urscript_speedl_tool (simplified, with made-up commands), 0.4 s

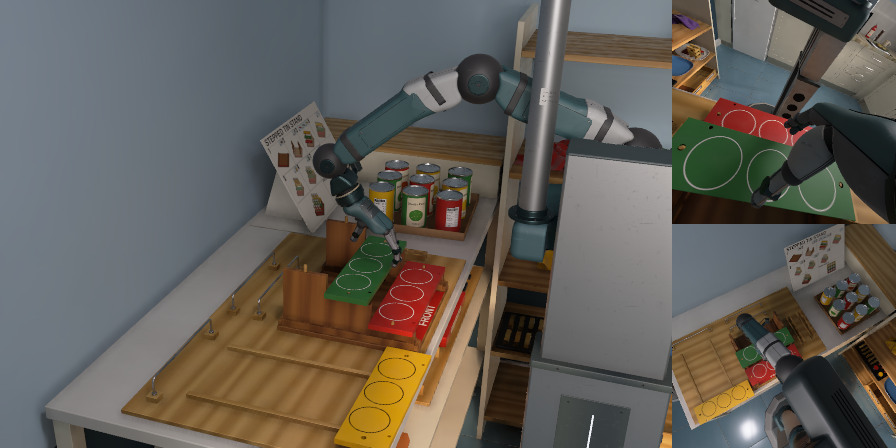R 97 801 1652, 2 95 31, 80 18 -57, 96, tips 15 -12 123, 22 106 124, 4 106 126. Base. Camera 969, 0 41 91, 100 -1 0

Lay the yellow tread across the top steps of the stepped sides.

speedl(in_tool([0.020, 0.024, -0.010, 0.22, 0.26, 0.62]), a=5)
rq_move(0)
set_thumb([0.000, 0.000, 0.000])
set_index([0.000, 0.000, 0.000])
set_middle([0.000, 0.000, 0.000])
set_base([0.000, 0.000, 0.000])
